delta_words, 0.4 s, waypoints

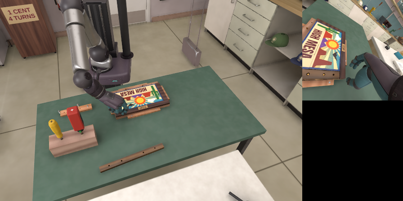R -163 758 650, 2 100 0, 99 -2 -12, 36, tips 15 21 124, 24 72 126, 7 72 125, -10 40 66, -21 39 59. Base. Camera 1675, 0 73 69, 100 0 0

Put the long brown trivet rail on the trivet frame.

R right 45 down 3 near 117 cw 33 close 1t500500500i500500500m500500500r500500500l500500500 B500501500
